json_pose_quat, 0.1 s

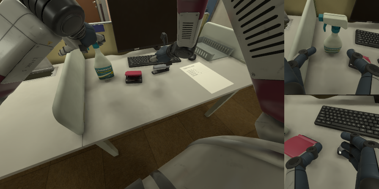R 731 -354 132, 80 6 -60, 7 -100 -1, 41, tips 0 -30 145, 23 28 147, 0 29 147, -23 29 147. L 750 -34 269, 81 -12 -58, -15 -99 0, 68, tips 0 43 145, 23 -103 129, 0 -42 146, -23 -103 129. Camera 288 -36 428, 58 -31 -76, -47 -88 0
{"right": {"position": [0.731, -0.354, 0.132], "rotation": [0.017, -0.895, -0.028, -0.446], "gripper": 0.041, "thumb": [0.000, -0.030, 0.145], "index": [0.023, 0.028, 0.147], "middle": [0.000, 0.029, 0.147], "ring": [-0.023, 0.029, 0.147]}, "left": {"position": [0.750, -0.034, 0.269], "rotation": [0.035, 0.886, -0.065, 0.458], "gripper": 0.068, "thumb": [0.000, 0.043, 0.145], "index": [0.023, -0.103, 0.129], "middle": [0.000, -0.042, 0.146], "ring": [-0.023, -0.103, 0.129]}}

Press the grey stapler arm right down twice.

{"right": {"position": [0.732, -0.366, 0.129], "rotation": [0.001, -0.896, -0.006, -0.444], "thumb": [0.000, -0.031, 0.145], "middle": [0.000, 0.028, 0.147]}, "left": {"position": [0.751, -0.034, 0.267], "rotation": [0.035, 0.886, -0.065, 0.457], "gripper": 0.067, "thumb": [0.000, 0.043, 0.144]}}
